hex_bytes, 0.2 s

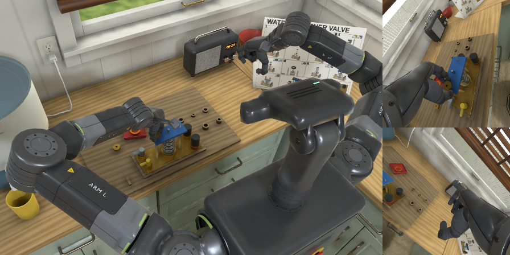R 227 690 865, 0 100 0, -67 0 75, 31, tips 16 15 107, 16 78 108, 6 44 74, -10 40 66, -21 39 60. L -77 842 698, 0 100 -1, -24 -1 -97, 26, tips 15 -26 124, 23 -67 126, 5 -67 125, -10 -40 59, -22 -40 53. Base. Camera 994, 3 75 66, 100 -5 0

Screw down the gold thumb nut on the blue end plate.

800800800800800800ADF8008008008008008008008008008008008008008008008007F77FC80D8024F7ADA8008168008007FB80380080080080180080D800800800800800800
